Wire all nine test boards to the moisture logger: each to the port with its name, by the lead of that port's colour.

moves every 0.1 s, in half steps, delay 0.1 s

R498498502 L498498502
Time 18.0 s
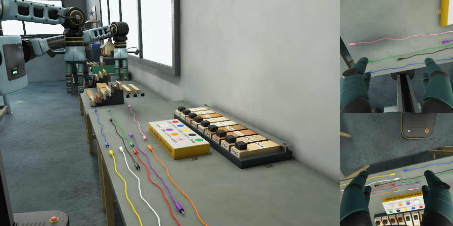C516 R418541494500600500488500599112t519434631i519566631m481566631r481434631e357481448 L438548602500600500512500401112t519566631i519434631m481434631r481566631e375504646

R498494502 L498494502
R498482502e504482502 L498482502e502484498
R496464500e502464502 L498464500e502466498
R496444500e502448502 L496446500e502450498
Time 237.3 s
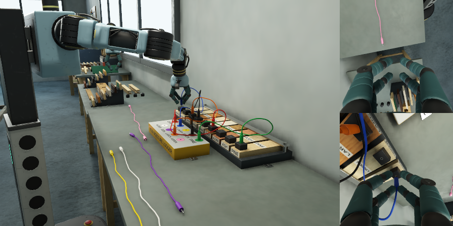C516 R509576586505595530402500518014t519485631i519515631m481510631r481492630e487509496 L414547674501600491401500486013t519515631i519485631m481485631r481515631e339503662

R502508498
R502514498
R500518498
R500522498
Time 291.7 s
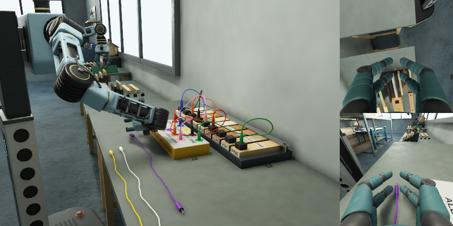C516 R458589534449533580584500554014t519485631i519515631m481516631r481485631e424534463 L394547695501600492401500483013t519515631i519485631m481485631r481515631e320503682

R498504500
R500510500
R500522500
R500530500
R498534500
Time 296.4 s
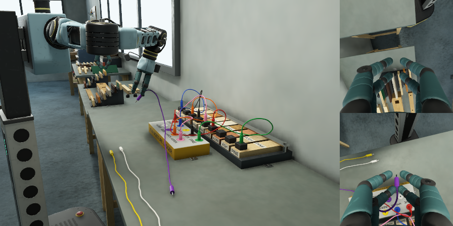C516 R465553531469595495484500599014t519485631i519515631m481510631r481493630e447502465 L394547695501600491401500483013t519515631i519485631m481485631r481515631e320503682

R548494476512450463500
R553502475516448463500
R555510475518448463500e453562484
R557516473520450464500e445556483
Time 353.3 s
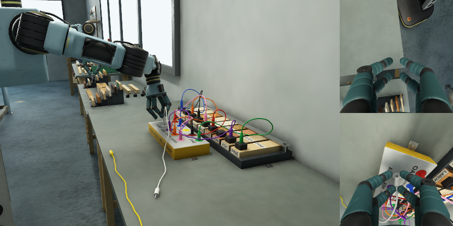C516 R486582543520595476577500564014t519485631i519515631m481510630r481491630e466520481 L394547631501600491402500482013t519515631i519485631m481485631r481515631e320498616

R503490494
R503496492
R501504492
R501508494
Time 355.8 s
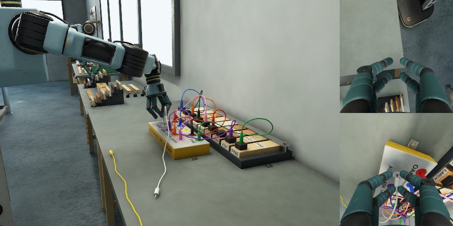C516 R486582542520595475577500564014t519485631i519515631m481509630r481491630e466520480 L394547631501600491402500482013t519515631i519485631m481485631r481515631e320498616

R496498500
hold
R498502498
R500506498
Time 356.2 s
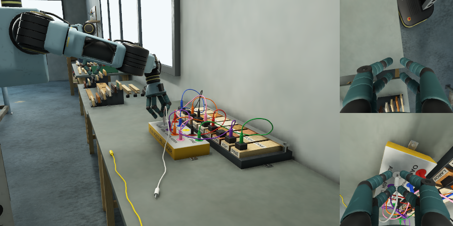C516 R486581543520595476577500564014t519485631i519515631m481510630r481491630e466519480 L394547631501600491402500482013t519515631i519485631m481485631r481515631e320498616

R500508498
R500506498
R498504498
hold
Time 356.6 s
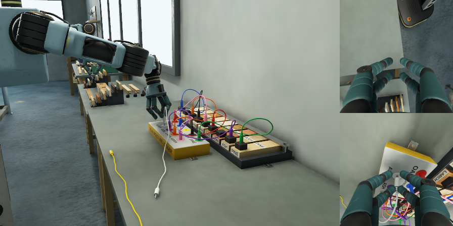C516 R486582543520595476577500564014t519485631i519515631m481510630r481491630e466519481 L394547631501600491402500482013t519515631i519485631m481485631r481515631e320498616

hold
hold
hold
R502506496
R504508496
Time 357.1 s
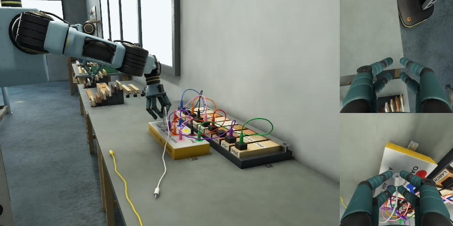C516 R486582543520595476577500564014t519485631i519515631m481509630r481491630e466519481 L394547631501600491402500482013t519515631i519485631m481485631r481515631e320498616

R502512496
R502516496
R500520496
R500520496
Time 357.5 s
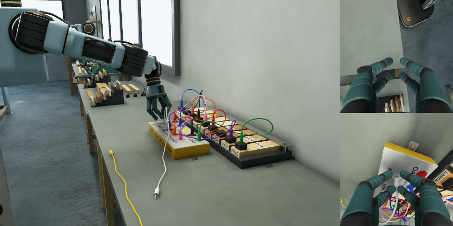C516 R486584543520595476577500564014t519485631i519515631m481509630r481491630e466520481 L394547631502600491402500482013t519515631i519485631m481485631r481515631e320498616

R498524496
R500528496
R502530496
R502528496
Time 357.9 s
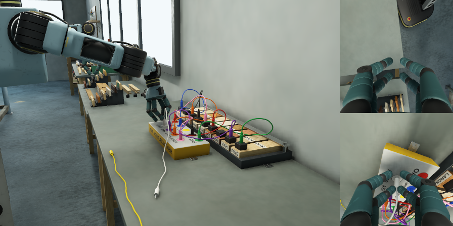C516 R486585543521595475577500564014t519485631i519515631m481509629r481492630e465520482 L394547631502600491402500482013t519515631i519485631m481485631r481515631e320498616

hold
hold
R500518496
R500510496
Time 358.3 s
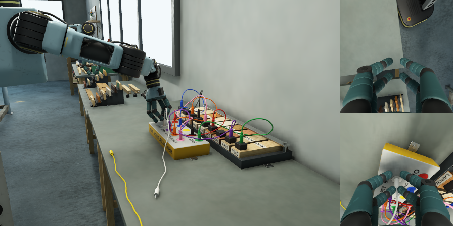C516 R486586543522594475577500564014t519485631i519515631m481510629r481492629e465521482 L394547631502600491402500482013t519515631i519485631m481485631r481515631e320498616

R500502496
R500494496
R501492494
hold
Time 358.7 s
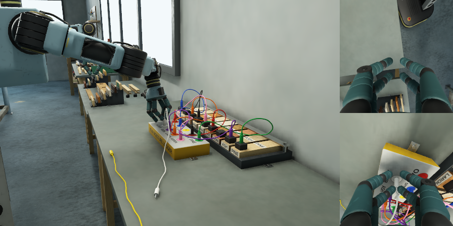C516 R486585543521595475577500564014t519485631i519515631m481509629r481491630e465520482 L395547631501600491402500482013t519515631i519485631m481485631r481515631e320498616

R498494496
hold
Rm500491496
hold
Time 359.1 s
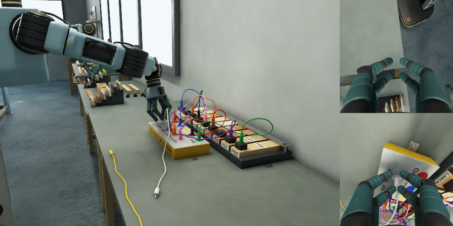C516 R486585543520595476577500564014t519485631i519515631m481510630r481492630e465520481 L394547631501600491402500482013t519515631i519485631m481485631r481515631e320498616

hold
Rm500506501r500492501
R500496496m500507501r500491501
R500486496m500508501r500490501
R500474496m500504501r500495500 L501498494
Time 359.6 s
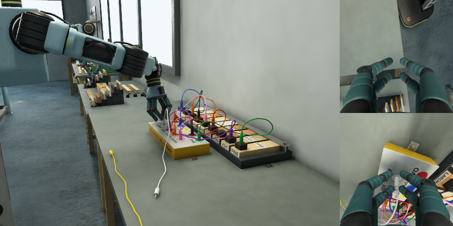C516 R486584543520595476577500564014t519485631i519515631m481514631r481486631e466520481 L394547631501600491402500482013t519515631i519485631m481485631r481515631e319498616

R498446498m500501500r500499500 L508498477494500499500
R498420498m500499500r500502500 L518496454488500497500
R500396496502498502500m500498500e517454490 L531496423478502496500
R501382488506494505500 L542494397469502493500
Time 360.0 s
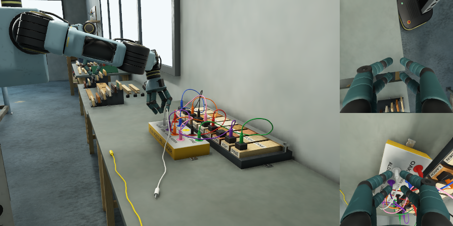C516 R486574543520595476577500564014t519485631i519515631m481516631r481484631e467517480 L396547627502599487402500482013t519515631i519485631m481485631r481515631e320498616

R507370467509488509500e531436451 L552494378459502492500
R514370441513484513500e536424419 L557492367451502491500
R523386406514480517500e535428383 L559492361445502491500
R530412376516478520500e526446356 L560492359441502488500
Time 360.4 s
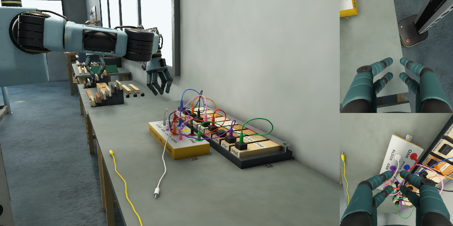C516 R488553537517597483572499570014t519485631i519515631m481515631r481485631e472507472 L405546606506593464401499483013t519515631i519485631m481485631r481515631e325499617

R534442357516476522500 L560496357439502488500
R537464345516476522500 L560498357439502488500
R539482341516478524500 L560502359439502488500e554540499
R539494341514478523500 L559508361441502490500e557540497
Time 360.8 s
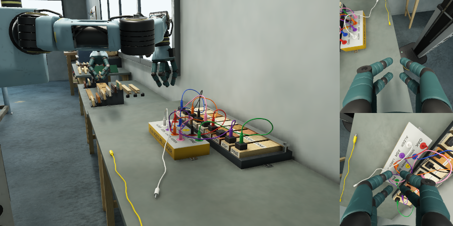C516 R493543514507600495561499579014t519485631i519515631m481515631r481485631e475500446 L415545581510575434401500485013t519515631i519485631m481485631r481515631e332504618

R536504351512480521500 L556514371447502491500e559544494
R533512364508482517500 L551524384455502492500e557552489
R526522394507488513500 L539532411467500493500
R519526425503492508500 L524536440476500496500
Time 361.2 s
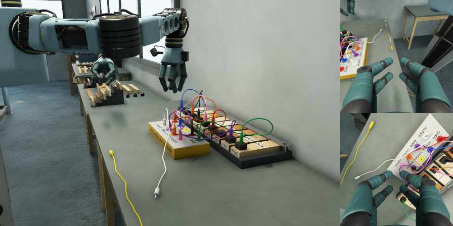C516 R499544489496600503552500586014t519485631i519515631m481515631r481485631e467500422 L425547559511551415401500487013t519515631i519485631m481485631r481515631e342511617

R510520459 L511528469486498497500
R502510482500498502500
hold
L498500500
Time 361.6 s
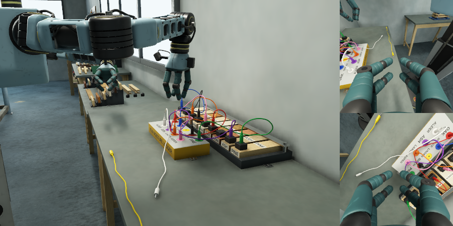C516 R501547482492600504549500587014t519485631i519515631m481515631r481485631e464501416 L427552553512544411401500487013t519515631i519485631m481485631r481515631e346517616

hold
R498498500
hold
hold
R496498504
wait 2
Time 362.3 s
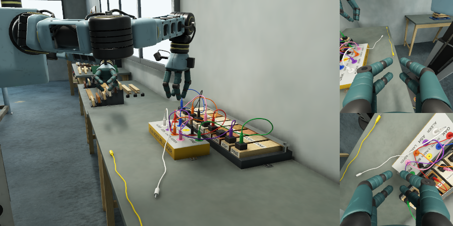C516 R501547482492600504549500587014t519485631i519515631m481515631r481485631e464501416 L428552553512544411401500486013t519515631i519485631m481485631r481515631e346517616

hold
R498498500
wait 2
B501497498
B502490494
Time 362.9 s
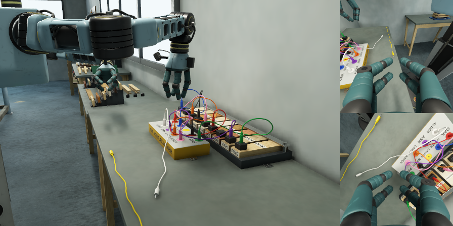C516 R501547482492600504549500587014t519485631i519515631m481515631r481485631e464501416 L428552553512544411401500486013t519515631i519485631m481485631r481515631e346517616

B505478488
B507467481
B509457475
B511449471
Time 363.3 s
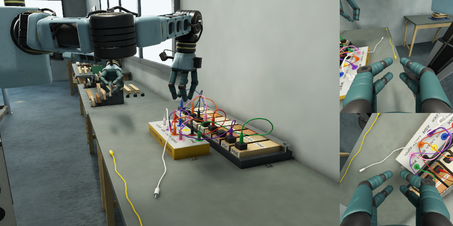C516 R508547470493600504553500585014t519485631i519515631m481515631r481485631e467501407 L437552544509544410400500490013t519515631i519485631m481485631r481515631e356517610

B512442468
B512439465
B512438464
B512439465
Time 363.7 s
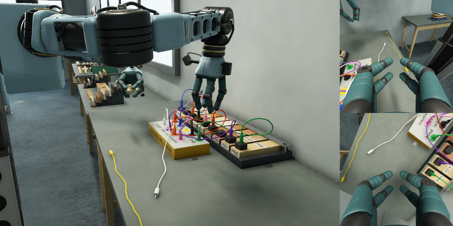C516 R524547437493600505561500579014t519485631i519515631m481515631r481485631e476501380 L461552518500544410400500500013t519515631i519485631m481485631r481515631e384517593

B512442467
B511447470
B510455474
B508464480
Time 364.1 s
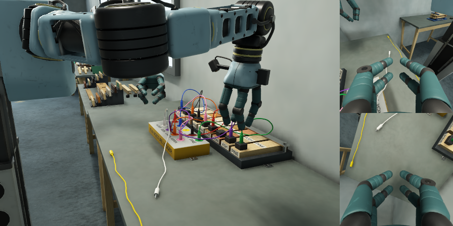C516 R536547404493600506568500573014t519485631i519515631m481515631r481485631e483501352 L481552490491544411400500510013t519515631i519485631m481485631r481515631e412517573

B505475486
B503487492
hold
hold
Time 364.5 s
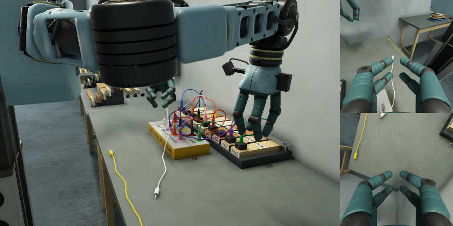C516 R539547391494600507571500570014t519485631i519515631m481515631r481485631e485501338 L487552479488544411401500513013t519515631i519485631m481485631r481515631e424517562

hold
hold
hold
hold
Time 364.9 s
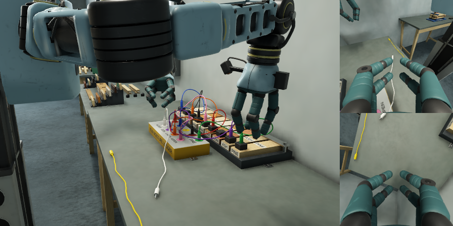C516 R539547392494600506571500571014t519485631i519515631m481515631r481485631e485501338 L487552480488544411401500513013t519515631i519485631m481485631r481515631e425517562

hold
hold
L496500478
L497500447498500500500
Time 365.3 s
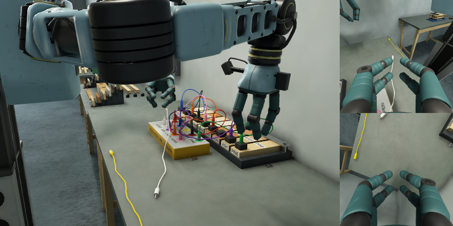C516 R539547392494600506571500570014t519485631i519515631m481515631r481485631e485501338 L487552480488544411401500513013t519515631i519485631m481485631r481515631e425517562

L499500409496500500500
L499498383494500501500
L497500361492500501500e562524456
L496506349492500501500e572526444
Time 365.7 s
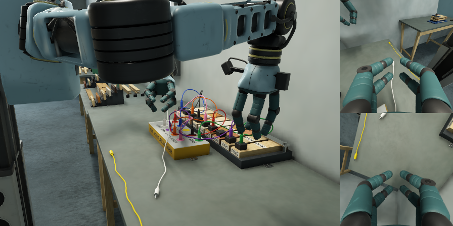C516 R539547392494600506571500570014t519485631i519515631m481515631r481485631e485501338 L487552465487542410401500514013t519515631i519485631m481485631r481515631e430519559

L496524347490500499500e571536432
L498550355490500499500e562550421
L497586379490500501500e542566418
L497614407492498501500e520578419
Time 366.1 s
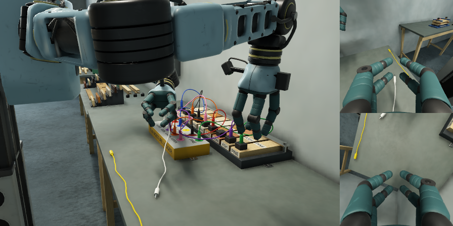C516 R539547392494600506571500570014t519485631i519515631m481515631r481485631e485501338 L487557439486537408401500515013t519515631i519485631m481485631r481515631e442525548

L495628443492498499500e498578432
L495626471
L495608489
L496584498500498500500
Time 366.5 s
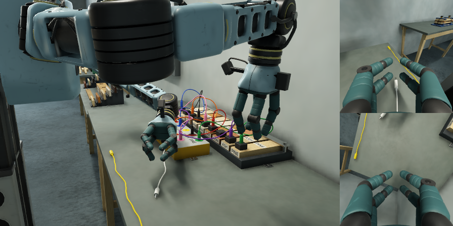C516 R539547392494600506571500570014t519485631i519515631m481515631r481485631e485500338 L487578429486532406401500515013t519515631i519485631m481485631r481515631e444538535

L496556500
L498538502
L500522502
hold
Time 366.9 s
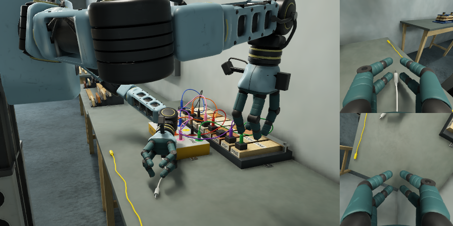C516 R539547392494600506571500570014t519485631i519515631m481515631r481485631e485500338 L487588429487532406401500514013t519515631i519485631m481485631r481515631e442544530

L498504502
hold
hold
L498500502
hold
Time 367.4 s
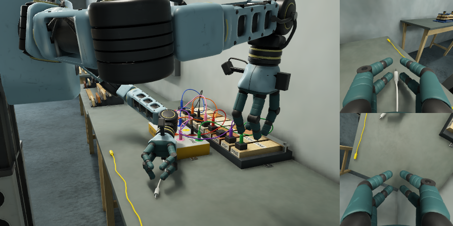C516 R539547392494600506571500570014t519485631i519515631m481515631r481485631e485500338 L487589429487533406401500514013t519515631i519485631m481485631r481515631e441544530

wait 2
L496504500498496500500
L496510500496492500500
L494522501490484501500
L494530501488478501500
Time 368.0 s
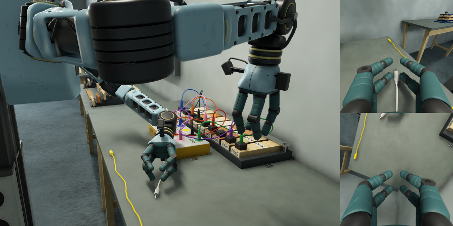C516 R539547392494600506571500570014t519485631i519515631m481515631r481485631e485500338 L487590429489531406401500511013t519515631i519485631m481485631r481515631e440545530

L494536503490480501500
L496532502
L498526502
L498518500
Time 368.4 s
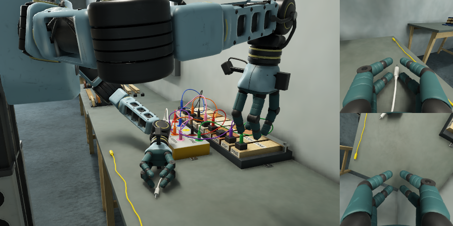C516 R539547392494600506571500570014t519485631i519515631m481515631r481485631e485500338 L486596429499526403400500501013t519515631i519485631m481485631r481515631e434550529

hold
L498504502
L498502502
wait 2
Lm500509499r500491499
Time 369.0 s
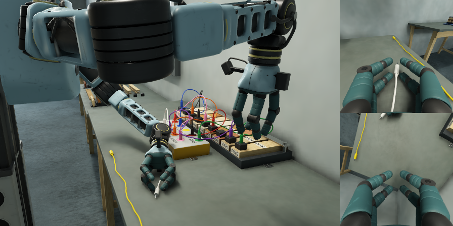C516 R539547392494600506571500570014t519485631i519515631m481515631r481485631e485500338 L486597429499526403400500501013t519515631i519485631m481485631r481515631e434551527

Lm500518493r500482493
Lm500518494
Lm499510496r499490496
Lm498509496r498491496
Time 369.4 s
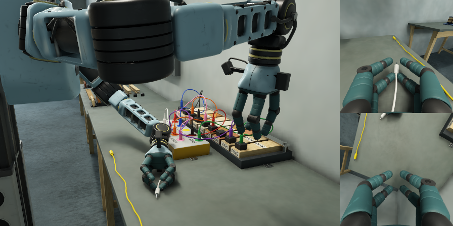C516 R539547392494600506571500570014t519485631i519515631m481515631r481485631e485501338 L487597429499526403400500501013t519515631i519485631m481491630r481509630e434551527

Lm497509496r498491496
Lm497509496r498491496
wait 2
L496494502e505494507
L496482502e507490513
L498462502e510482521
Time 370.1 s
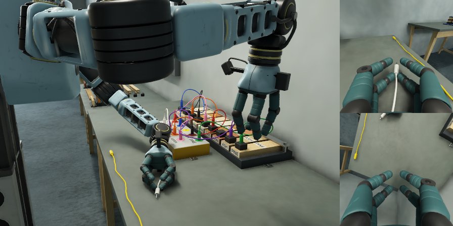C516 R539547392494600506571500570014t519485631i519515631m481515631r481485631e485501338 L486597429499526403400500501013t519515631i519485631m481491630r481509630e434551527

L500438500502504498500
L500412498512516499500
L502390498522528498500
L506376503533540495500e595388517
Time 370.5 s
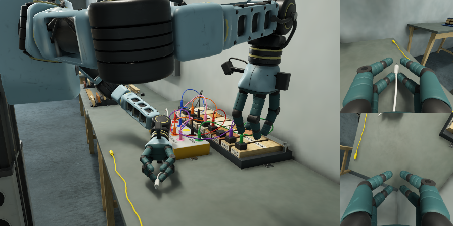C516 R539547392494600506571500570014t519485631i519515631m481515631r481485631e485501338 L487589429497528404400500504013t519515631i519485631m481491630r481509630e437546532

L511370509539548492500
L516374518543552488500
L522382524544552486500
L527392535542552484500
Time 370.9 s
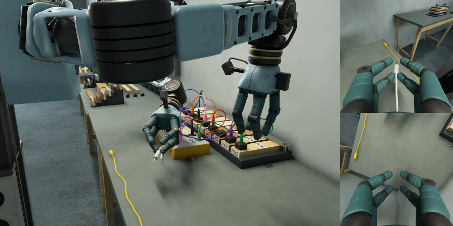C516 R539547392494600506571500570014t519485631i519515631m481515631r481485631e485500338 L488568430475548416404501529013t519515631i519485631m481491630r481509630e453527534

L532402543540552480500e560392443
L537416554538554478500
L541428560537554473500
L544442566535554471500
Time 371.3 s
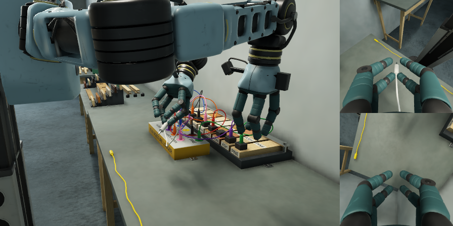C516 R539547392494600506571500570014t519485631i519515631m481515631r481485631e485501338 L494552437460570440417501556013t519515631i519485631m481491630r481509630e463508526

L547454573533552469500
L549468577529552467500
L551478581527552464500
L550488585524554462500e503456484
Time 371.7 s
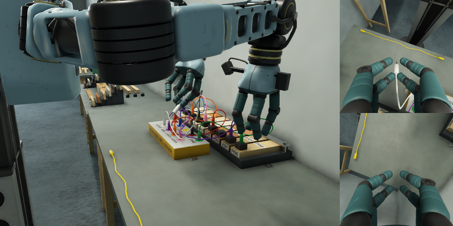C516 R539547392494600506571500570014t519485631i519515631m481515631r481485631e485501338 L502544450460586468438501579013t519515631i519485631m481491630r481509630e466497518

L552494587522554460500
L554500589518554460500
L554506591516552457500
L557510596512552457500
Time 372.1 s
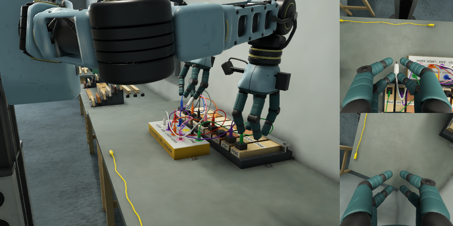C516 R539547392494600506571500570014t519485631i519515631m481515631r481485631e485500338 L512543464475596490466501594013t519515631i519485631m481491630r481509630e466490519

L559514598508552455500
L563518602504554454500e472496566
L564526607502554454500
L566540609498552456500
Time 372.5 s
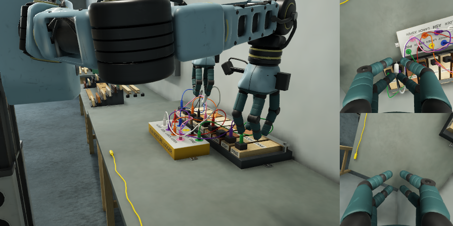C516 R539547392494600506571500570014t519485631i519515631m481515631r481485631e485501338 L523545481499600499496501600013t519515631i519485631m481491630r481509630e462489528

L564558605494550455500
L550580583494542461500
L533596559495534469500
L515592532496520482500
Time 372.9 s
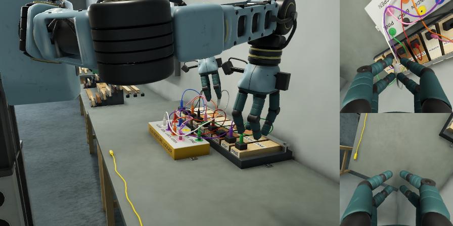C516 R539547392494600506571500570014t519485631i519515631m481515631r481485631e485501338 L535554498523597493526501597013t519515631i519485631m481491630r481509630e456494540

L505578513e493538505
L500556502
L498538500
L496522500
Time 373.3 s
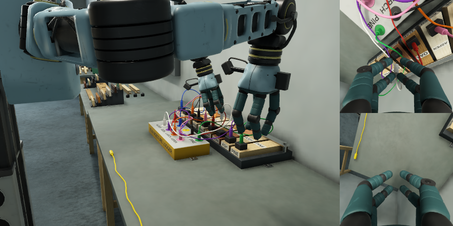C516 R539547392494600506571500570014t519485631i519515631m481515631r481485631e485500338 L538568502530595489534500594013t519515631i519485631m481491630r481509630e454502543

L496512502
L496506502
hold
hold
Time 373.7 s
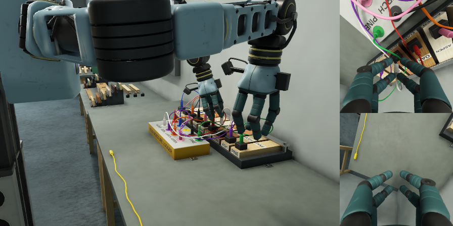C516 R539547392494600506571500570014t519485631i519515631m481515631r481485631e485500338 L538571502530595489534500594013t519515631i519485631m481491630r481509630e454503542

hold
hold
L498508500
L500516500
L500518500
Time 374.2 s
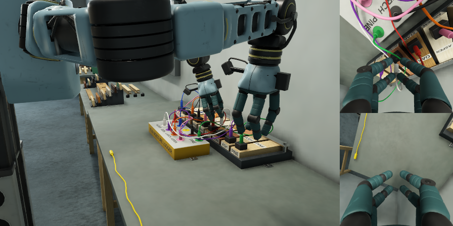C516 R539547392494600506571500570014t519485631i519515631m481515631r481485631e485500338 L538572502530595489534500594013t519515631i519485631m481491630r481509630e454503542

L500514502
L498510502
L496510502
L496508502
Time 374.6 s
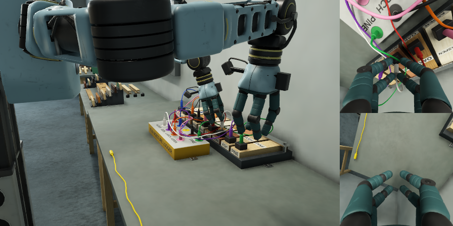C516 R539547392494600506571500570014t519485631i519515631m481515631r481485631e485500338 L538575502530595489534500594013t519515631i519485631m481491630r481509630e455505542

L496508502
hold
hold
hold
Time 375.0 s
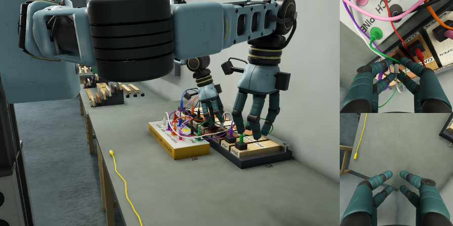C516 R539547392494600506571500570014t519485631i519515631m481515631r481485631e485500338 L538576502530595489534500594013t519515631i519485631m481491630r481509630e454505542

L498494500
L498486500
L503486494
L507490489
L512496481
